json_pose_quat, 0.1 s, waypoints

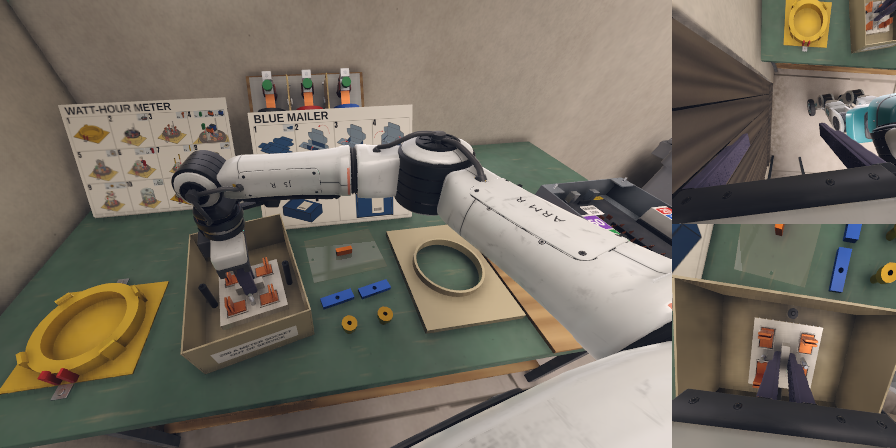R 478 43 42, 0 0 -100, -100 0 0, 14. L 138 506 413, 0 0 -100, 0 -100 0, 128. Base. Head -20 44. Camera 147 -28 492, 68 -25 -69, -34 -94 0
{"right": {"position": [0.478, 0.043, 0.042], "rotation": [0.000, -0.709, 0.706, 0.002], "gripper": 0.014}, "left": {"position": [0.138, 0.506, 0.413], "rotation": [0.000, -1.000, 0.000, 0.000], "gripper": 0.128}, "base": [0.000, 0.000, 0.000], "head": [-0.350, 0.768]}

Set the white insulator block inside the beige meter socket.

{"right": {"rotation": [0.002, -0.709, 0.706, -0.001], "gripper": 0.031}, "left": {"position": [0.139, 0.506, 0.412]}, "base": [0.000, 0.000, -0.001], "head": [-0.345, 0.767]}
